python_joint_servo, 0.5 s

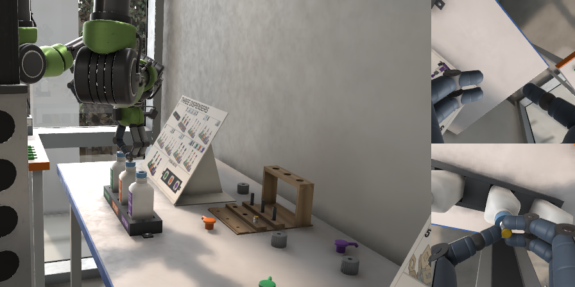R joints -42 -19 113 28 -72 128, 267 3 150, -2 -9 -100, 2 -100 9, 1, tips 0 -9 129, 12 9 131, -12 9 130. L joints 18 -7 118 -42 -107 -102, 367 385 242, 0 0 -100, -34 94 0, 45, tips 0 32 130, 12 -31 131, -12 -31 131. Torso joints 817. Base. Camera -479 -1051 464, 69 69 -20, 71 -70 5
right.servo_j([-0.735, -0.331, 1.974, 0.482, -1.264, 2.238])
right.gripper.move(0.001)
right.move_thumb(0.000, -0.009, 0.129)
right.move_index(0.012, 0.009, 0.131)
right.move_middle(-0.012, 0.009, 0.130)
left.servo_j([0.307, -0.122, 2.051, -0.735, -1.870, -1.779])
left.gripper.move(0.045)
left.move_thumb(0.000, 0.032, 0.130)
left.move_index(0.012, -0.031, 0.131)
left.move_middle(-0.012, -0.031, 0.131)
torso.move(0.817)
base.move(0.000, 0.000, 0.000)

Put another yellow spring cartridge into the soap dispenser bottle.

right.servo_j([-0.736, -0.330, 1.960, 0.483, -1.251, 2.231])
right.gripper.move(0.000)
right.move_thumb(0.000, -0.007, 0.127)
right.move_index(0.012, 0.006, 0.130)
right.move_middle(-0.012, 0.007, 0.129)
left.move_thumb(0.000, 0.032, 0.129)
left.move_index(0.012, -0.031, 0.130)
left.move_middle(-0.012, -0.031, 0.130)
